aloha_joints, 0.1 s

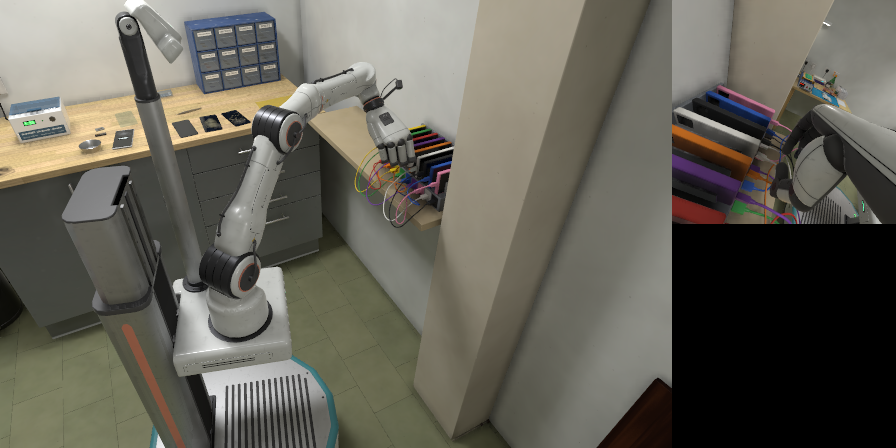R joints -48 33 63 -84 124 85, 597 341 1010, 23 -4 -97, 21 -97 9, 7, tips 25 45 154, 25 85 156, 9 62 104, -14 57 93, -30 56 84. Torso joints 392. Base. Camera 182 -823 1728, 13 78 -61, 98 -18 -1
[-0.836, 0.578, 1.106, -1.461, 2.156, 1.489, 0.05, 0.025, 0.045, 0.154, 0.025, 0.085, 0.156, 0.009, 0.062, 0.104, -0.014, 0.057, 0.093, -0.030, 0.056, 0.084, 0.392, 0.000, 0.000, 0.000]

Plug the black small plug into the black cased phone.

[-0.828, 0.590, 1.121, -1.447, 2.118, 1.522, 0.02, 0.024, 0.048, 0.154, 0.025, 0.084, 0.155, 0.009, 0.062, 0.105, -0.014, 0.057, 0.093, -0.030, 0.056, 0.084, 0.392, 0.000, 0.000, 0.000]
